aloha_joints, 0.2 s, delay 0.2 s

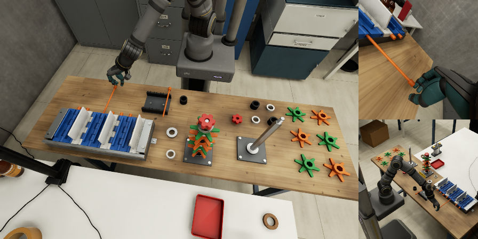R joints 18 23 -29 121 -51 20 93, 316 -347 43, 0 0 -100, 0 -100 0, 14, tips 13 26 104, 17 53 105, 3 52 105. Torso joints 495. Base. Camera 818 16 652, -50 -8 -86, -15 99 0
[0.309, 0.397, -0.512, 2.107, -0.881, 0.355, 1.617, 0.17, 0.013, 0.026, 0.104, 0.017, 0.053, 0.105, 0.003, 0.052, 0.105, 0.495, 0.000, 0.000, 0.000]

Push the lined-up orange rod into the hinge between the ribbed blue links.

[0.320, 0.476, -0.425, 1.962, -0.781, 0.437, 1.571, 0.17, 0.013, 0.026, 0.105, 0.019, 0.053, 0.105, 0.003, 0.053, 0.105, 0.495, 0.000, 0.000, 0.000]
